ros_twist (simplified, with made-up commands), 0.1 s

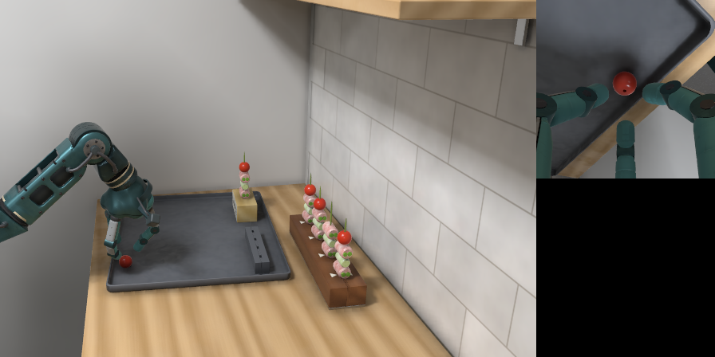R 321 95 56, -12 21 -97, -99 -2 12, 37, tips 0 -27 152, 23 13 153, -23 13 152. Base. Camera 355 -980 587, 22 91 -35, 97 -24 1

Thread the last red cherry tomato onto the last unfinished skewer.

twist: {linear: {x: 0.001, y: 0.003, z: -0.086}, angular: {x: 0.00, y: 0.00, z: 0.00}}
gripper: {position: 0.037}
thumb: {thumb_x: 0.000, thumb_y: 0.000, thumb_z: 0.000}
index: {index_x: 0.000, index_y: 0.000, index_z: 0.000}
middle: {middle_x: 0.000, middle_y: 0.000, middle_z: 0.000}
cmd_vel: {linear: {x: 0.000, y: 0.000}, angular: {z: 0.00}}
